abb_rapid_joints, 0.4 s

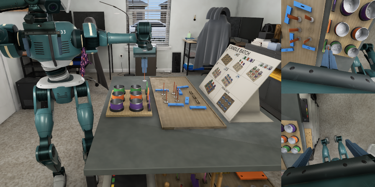R joints 120 13 -91 85 -61 97 -106, 416 1 275, 0 0 -100, 0 -100 0, 110. L joints 70 85 -55 106 -88 105 5, 374 452 150, 1 1 -100, -28 -96 -1, 0. Torso joints 367. Base. Camera 1312 128 430, -88 28 -38, 31 95 0
T_ROB_R: MoveAbsJ [119.8,12.8,-91.5,84.9,-61.3,97.5,-106.3], vmax, fine, tool0;
T_ROB_R: g_MoveTo 110.0;
T_ROB_L: MoveAbsJ [70.5,84.7,-55.1,106.2,-88.2,105.2,5.1], vmax, fine, tool0;
T_ROB_L: g_MoveTo 0.3;
Set_torso [367.2];
Set_base [0.0,0.0,0.0];

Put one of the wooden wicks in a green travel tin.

T_ROB_R: MoveAbsJ [119.9,12.8,-91.5,85.0,-61.3,97.4,-106.3], vmax, fine, tool0;
T_ROB_L: MoveAbsJ [64.3,89.2,-58.5,117.9,-87.8,95.4,12.8], vmax, fine, tool0;
T_ROB_L: g_MoveTo 0.2;
Set_base [0.1,0.0,0.0];
